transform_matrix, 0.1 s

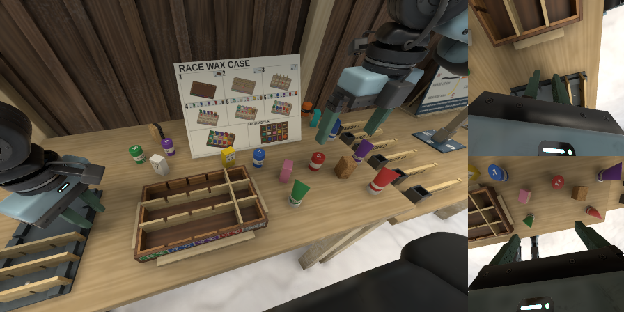R 420 -319 216, 0 0 -100, 0 -100 0, 110. L 449 221 91, -1 0 -100, -88 47 0, 25. Base. Head -16 45. Camera 214 -22 425, 68 -19 -71, -27 -96 0
right matrix: 1.000 0.000 0.000 0.420 0.000 -1.000 0.001 -0.319 0.000 -0.001 -1.000 0.216; gripper: 0.110
left matrix: -0.474 -0.880 -0.005 0.449 -0.880 0.474 -0.003 0.221 0.005 0.003 -1.000 0.091; gripper: 0.025
base: 0.000 0.000 0.000
head: -0.271 0.784

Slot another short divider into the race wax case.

right matrix: 1.000 0.000 0.000 0.420 0.000 -1.000 0.000 -0.319 0.000 0.000 -1.000 0.216
left matrix: -0.276 -0.961 -0.005 0.448 -0.961 0.276 0.000 0.282 0.002 0.005 -1.000 0.092
